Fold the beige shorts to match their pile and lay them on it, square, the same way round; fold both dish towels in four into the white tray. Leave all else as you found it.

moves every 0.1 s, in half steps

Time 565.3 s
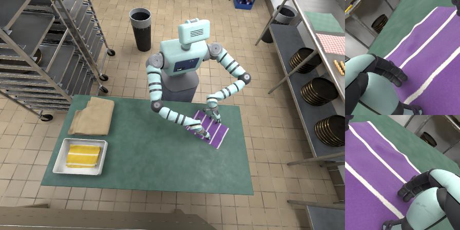C563 R577778347506599510587500452044t513511604i517568605m503567605e487727383 L600778380492599490422500563044t513489605i518432606m503432605e645714439

R498502503 L499502502
R498502503 L499500502
R499502502 L499500502
R499502502 L499502502
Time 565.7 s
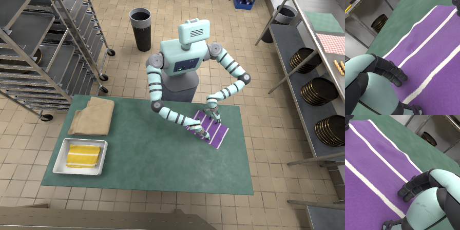C563 R577779347506599510587500451044t513511604i517568605m503567605e487728384 L600779380492599490422500563044t513489605i518432606m503432605e645715439

R498502503 L499502502
R498504503 L499502502
R499506502 L499504502
hold
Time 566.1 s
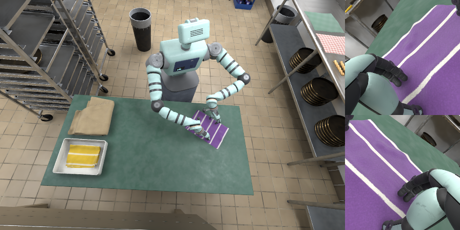C563 R577779347506599510587499451044t513511604i517568605m503567605e487728384 L600779380493599490422501563044t513488604i518432606m503432605e644715439

hold
Rt500503500i500497500m500498501 Lt500497500i500503500m500502501
R499504502500498497500t500505500i500495500m500496501 L500502500498500499500t500495500i500505500m500504501
R502504501498498496500 L503502500498500496500i500505500
R503504500500500497500t500505500i500495500m500495500 L504502498t500495500i500506500m500505501
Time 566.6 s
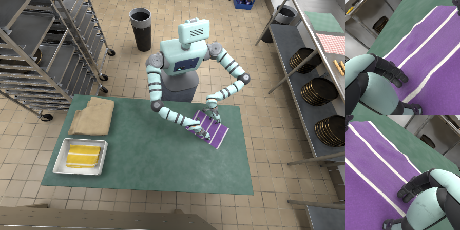C563 R578779347508599509588497452039t513513604i517564605m503565605e487729384 L600779380494599489422503563038t513486605i518436606m503435605e644716439

R504504498i500495500m500495500 L505502496i500506500m500505500
R506504499t500504500i500495500m500495500 L505504496498498499500t500496500i500506500m500505500
R506504499498500499500t500504500i500495500m500495500 L505502496t500496500i500507500m500505500
R506506499t500505500i500495500m500495500 L507502497498500499500t500495500i500507500m500505500
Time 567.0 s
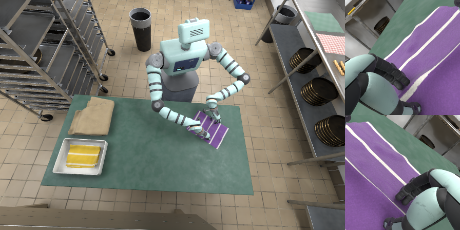C563 R579779347509599509588497452031t513515604i517558605m503559605e488729384 L601779379495599488422503562029t513484605i518443606m503440605e644716439

R504504498500500497500i500495500m500495500 Li500507500m500505500
R504504498498500496500t500505500i500495500m500495500 L505502496498500496500t499495500i500507500m500505500
R506504499t499505500i500495500m500495500 L506502495t499495500i500507500m500505500
R506504499498500496500t499505500i500495500m500495500 L507504497498500496500t499495500i500507499m500505500
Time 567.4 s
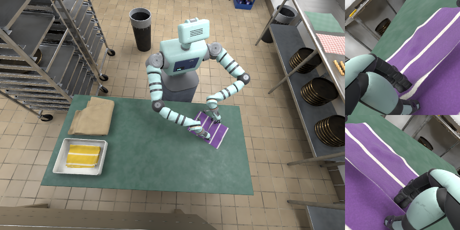C563 R580779346510599508588495452022t513518605i517552605m504554605e489729384 L602779378496599487422505563019t513480605i518451606m504446605e644716439

R506506499498500496500t499505500i500495500m500495500 L507504497t500494500i500508499m500505500
R504506498498500496500t499505500i500495500m500495500 L507504497497500498500t500494500i500507499m500505500
R504504498498500496500t500505500i500494500m500495500 L507504497496500495500t500498500i500507499m500505500
Rt500505500i500494500m500495500 Li500508498m500505500
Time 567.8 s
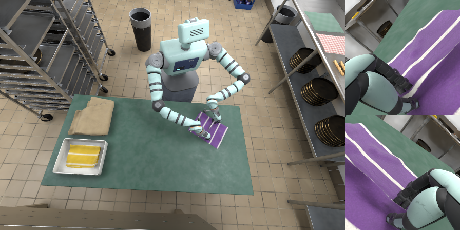C563 R581779345513599507587492452012t513523605i517547606m504548605e489730385 L603779378498599485422508563012t513478605i518455606m504452605e644716439

Rt500506500i500494499m500495500 Li499504499m500505500
Rt499506500i500493498m500495500 L502504501m500505500
Rt499502499m500494499 Lm500506500
R502504501t499501499m500494499 Lt499497499m500506499
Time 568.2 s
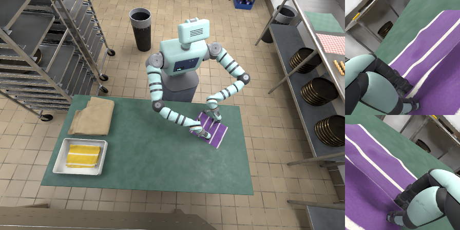C563 R581779345513599507587492452006t513525605i518542605m503544606e489730385 L603779378499599485422509563010t514479605i518456606m503457606e644716439

Rm500493499 L500502500t499492498i500505498m500502499
Rt500512497m500497498 L500502500500500500500t500484496i499510496m500503497
R499502502t501519495i499493497m501496497 Lt501477494i498514494m501505497
Rt502525492i499489495m501495496 L500502503t502475492i498515493m501506496
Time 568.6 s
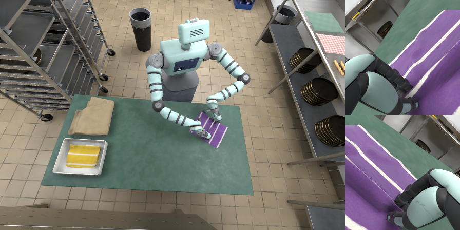C563 R581779345513599507587492452003t514526604i518541605m503542605e489730385 L603779377499599485422508563007t513477605i519457606m503458605e644716439

R499502502
Lm500507497
Lt502480493i496515493
Li497516493
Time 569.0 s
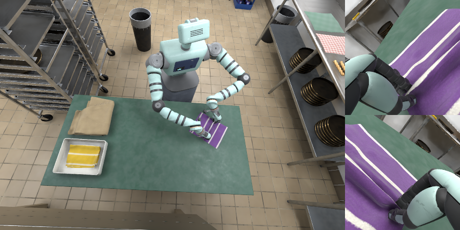C563 R581779345513599507587491452001t513528604i514541605m504541604e489730385 L603779378499599485422508563002t513472603i519457606m504457606e644716439

Lm500508496
hold
hold
Lt502482494m501507496
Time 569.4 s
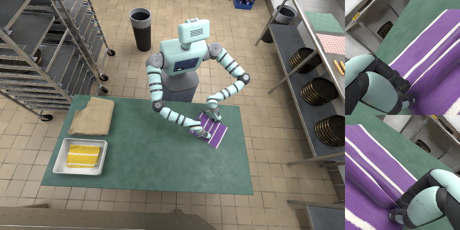C563 R581779345513599507587491452001t513528604i514541605m504541604e489730385 L603779377499599485422508563000t512471603i519459605m503458605e644716439

hold
R497496500 L500498503i497515493
R498490499 L500492503m501508496
R498482499 L502484501
R499476502 L500476503
